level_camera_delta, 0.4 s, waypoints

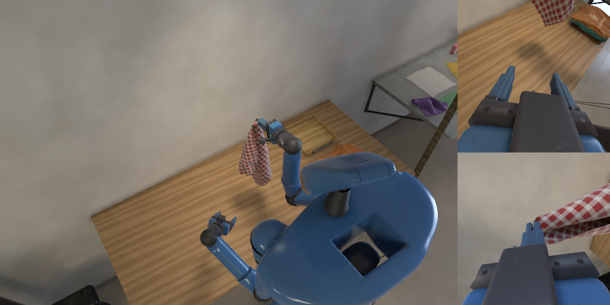R 105 1248 1215, -53 21 82, 11 98 -18, 2. L -61 1602 938, 31 57 76, 93 0 -38, 70. Base. Camera 2741, -2 77 64, 100 3 0

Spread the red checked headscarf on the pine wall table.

R497499499500500498502 L497501500499499500500
